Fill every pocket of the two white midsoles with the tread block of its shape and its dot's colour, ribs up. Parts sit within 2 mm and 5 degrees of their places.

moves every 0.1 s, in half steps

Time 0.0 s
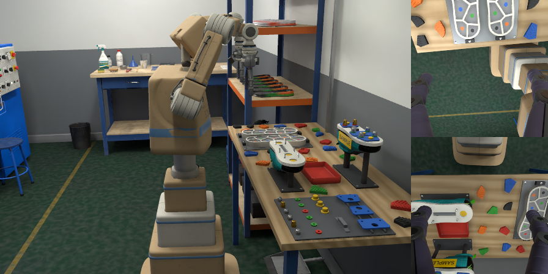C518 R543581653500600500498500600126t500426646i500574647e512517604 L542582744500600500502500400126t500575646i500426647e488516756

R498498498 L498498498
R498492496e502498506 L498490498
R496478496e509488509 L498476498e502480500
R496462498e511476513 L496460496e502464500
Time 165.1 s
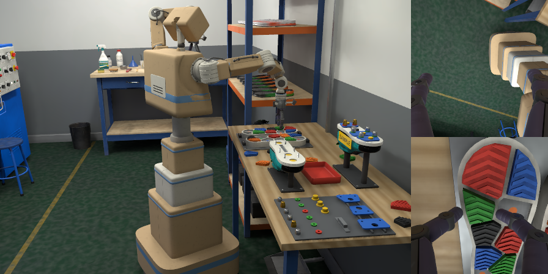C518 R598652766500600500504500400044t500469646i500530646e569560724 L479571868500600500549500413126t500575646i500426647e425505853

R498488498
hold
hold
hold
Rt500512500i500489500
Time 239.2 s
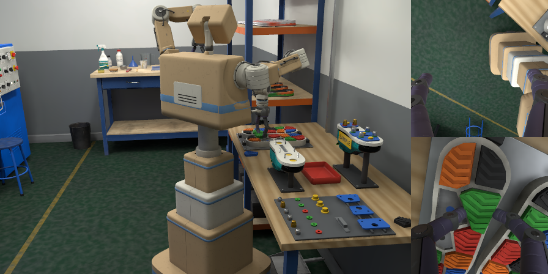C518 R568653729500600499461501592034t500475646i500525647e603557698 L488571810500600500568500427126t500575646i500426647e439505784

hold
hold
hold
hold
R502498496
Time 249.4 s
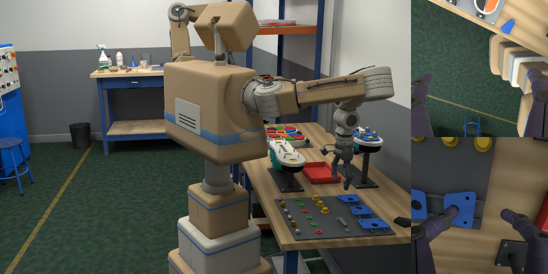C518 R618651568500600500483500598058t500462646i500537646e619554522 L522571711500600500551500414126t500575646i500426647e469505696

hold
hold
hold
hold
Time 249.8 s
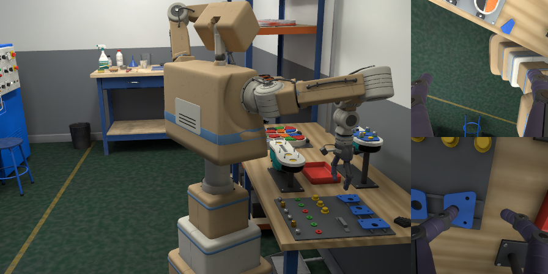C518 R618650568500600500483500598058t500462646i500537646e619554521 L522571711500600500551500414126t500575646i500426647e469505696

hold
R502484496
R507472485
R525480462500494500500
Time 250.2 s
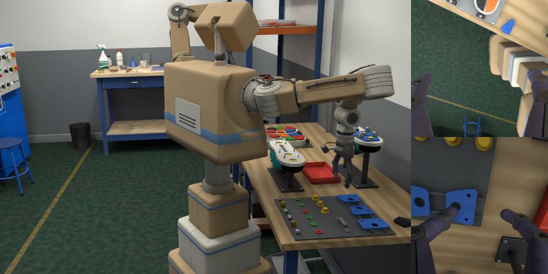C518 R619648567500600500483500598058t500462646i500537646e618553520 L522571711500600500551500414126t500575646i500426647e469505696

R545494436500490500500
R560506417500484500500
R571510404500476500500
R572510398500474498500e476512450
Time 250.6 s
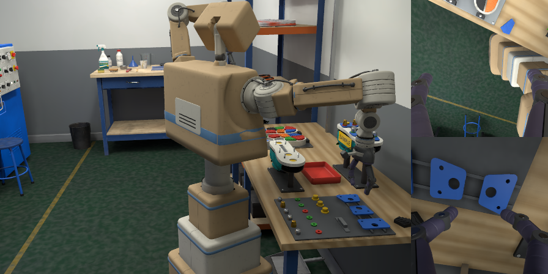C518 R631649551499600501471499596058t500462646i500537646e613556506 L522571711500600500551500414126t500575646i500426647e469505696

R574510396498472498500e481514461
R571512404498474498500e488520473
R567516409498476498500
R555518426498484498500
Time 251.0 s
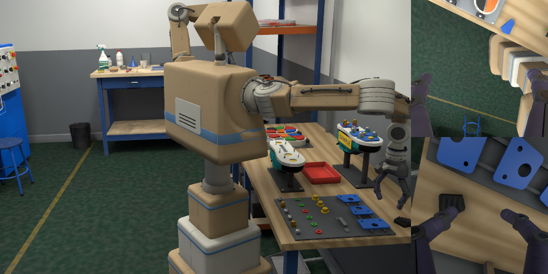C518 R647652530499600501453499588058t500462646i500537646e610559499 L522571711500600500551500414126t500575646i500426647e469505696

R542520443498490496500
R524526468
R507528489e506524506
R500516498500500498500
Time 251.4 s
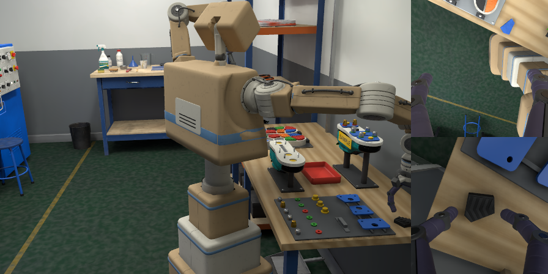C518 R654658522500600500449500586058t500462646i500537646e611563499 L522571711500600500551500414126t500575646i500426647e469505696

hold
hold
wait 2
R498496502
hold
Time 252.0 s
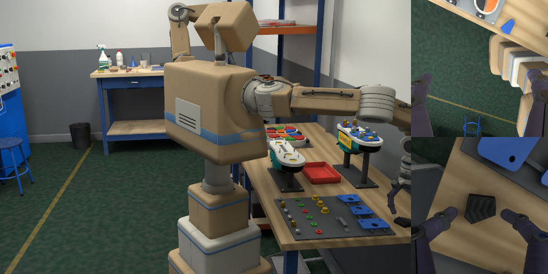C518 R654659521500600500449500586058t500462646i500537646e611564499 L522571711500600500551500414126t500575646i500426647e469505696

R496494502
hold
hold
hold
R496508500500502500500t500505500i500495500
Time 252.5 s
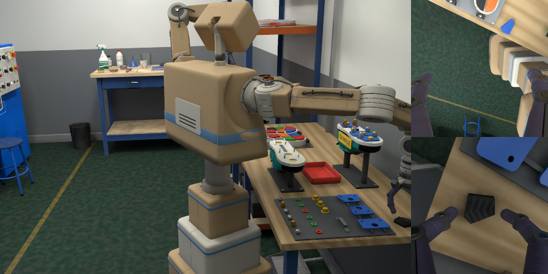C518 R654659522500600500449500586058t500462646i500537646e611564499 L522571711500600500551500414126t500575646i500426647e469505696

R494518502
R496516502t500506500i500495500
R496512500t500506500i500495500
R498506500t500506500i500495500
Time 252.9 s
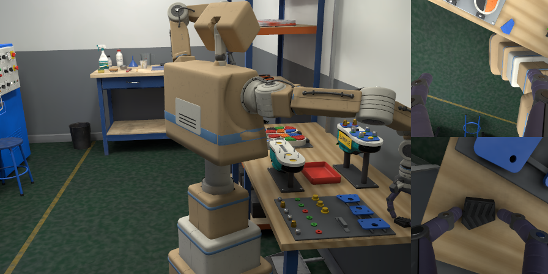C518 R653663522500600500450500587046t500469647i500532647e611565500 L522571711500600500551500414126t500575646i500426647e469505696

Rt500506499i500495500
Rt500502499i500498499
Rt500505498i500493498
Rt500508498i500488497
Rt500509498i500486497
Rt500509498
hold
Rt500509498
hold
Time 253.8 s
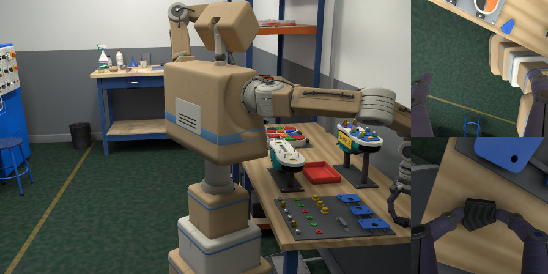C518 R653663522500600500450500587040t500472646i500529646e611566500 L522571711500600500551500414126t500575646i500426647e469505696

hold
R496476504
R491458513
R479454540
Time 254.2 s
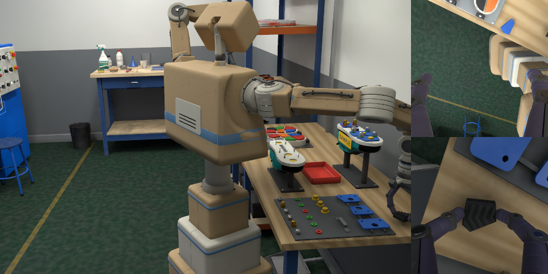C518 R652658524500600500450500587040t500472646i500529646e611564499 L522571711500600500551500414126t500575646i500426647e469505696

R467462569
R457470592
R451478600
R448484606500500502500
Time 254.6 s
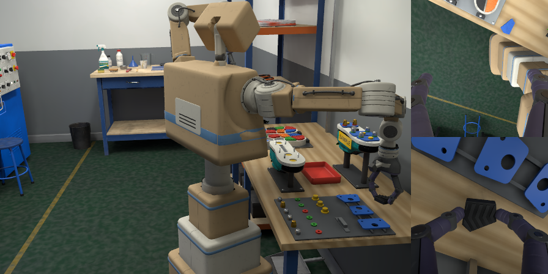C518 R644653541501600500450500587040t500472646i500529646e613562503 L522571711500600500551500414126t500575646i500426647e469505696

R450488608
R448488608
R448488606e526488576
R448488608e521474593
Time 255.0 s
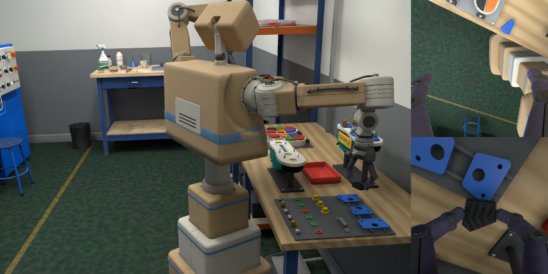C518 R632650567500600500450500587040t500472646i500529646e619560518 L522571711500600500551500414126t500575646i500426647e469505696

R448488608e517478595
R450486606e510492600
R450486606e504496600
R451488600e495496599
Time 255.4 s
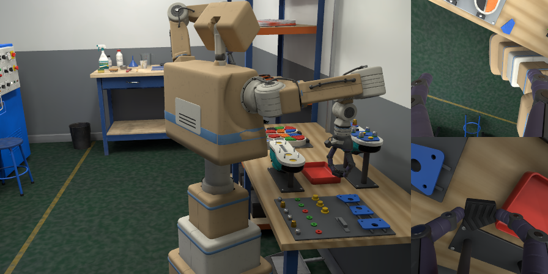C518 R621648591500600500450500587040t500472646i500529646e621557539 L522571711500600500551500414126t500575646i500426647e469505696

R453488596e487486597
R460490581e482482584
R469492565
R477494546
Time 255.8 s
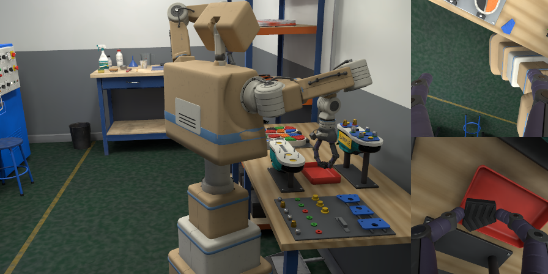C518 R613647607500600500450500587040t500472646i500529646e617554558 L522571711500600500551500414126t500575646i500426647e469505696

R482494531
R491496517
hold
hold
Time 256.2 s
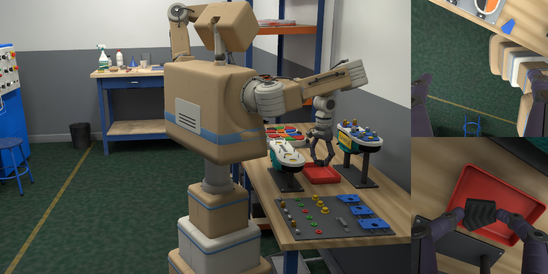C518 R612647611500600500450500587040t500472646i500529646e616554562 L522571711500600500551500414126t500575646i500426647e469505696

hold
hold
hold
R502498494
R501498492
